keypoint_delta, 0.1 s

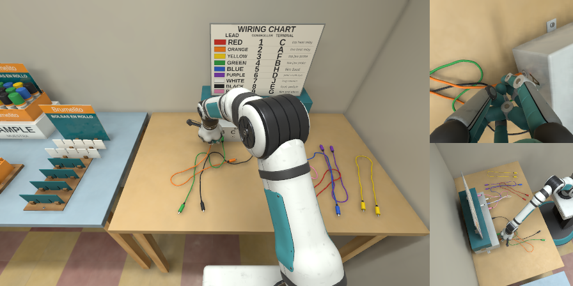R -17 670 670, 1 97 26, 97 -8 24, 15, tips 0 24 106, 13 -5 148, 8 10 148, 5 -9 127, 23 9 80. Base. Head 0 45. Camera 1557, 0 71 71, 100 0 0

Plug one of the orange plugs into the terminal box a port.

R500500501491501498510500502t500504494i501509499m505495499r507493488l497498512 B500500500
